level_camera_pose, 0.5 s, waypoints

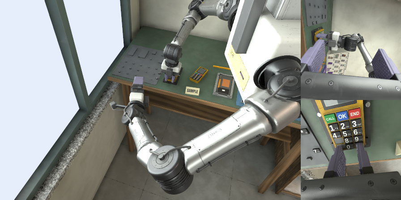R 119 891 969, 0 100 0, 95 0 -32, 25. L -39 742 741, 9 0 100, 0 -100 0, 94. Base. Camera 1787, 1 74 67, 100 -1 0
R530723492500600500595500468025 L490686435509500600500400500094 B500500500

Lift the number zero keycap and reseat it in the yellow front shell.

R530723492500600500595500468017
